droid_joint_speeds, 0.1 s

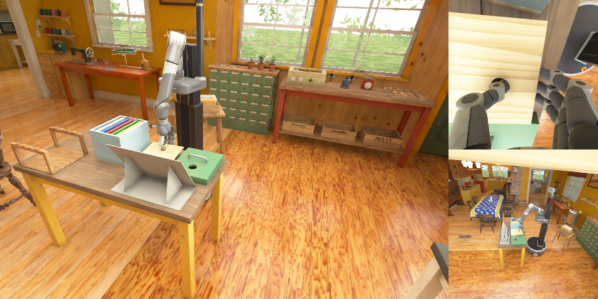R joints -49 56 -19 111 37 28 149, 452 254 57, -5 -1 -100, -95 -32 5, 50, tips 0 -37 175, 30 36 178, 0 36 178, -30 35 178. Torso joints 864. Base. Camera 1463 1311 844, -75 -44 -49, -53 85 4

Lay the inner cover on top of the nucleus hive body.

[-0.10, -0.34, -0.13, -0.11, -0.74, 0.39, -0.44, 0.77, 0.000, 0.000, 0.000, 0.000, 0.000, 0.000, 0.000, 0.000, 0.000, 0.000, 0.000, 0.000, 0.004, 0.000, 0.000, 0.00]
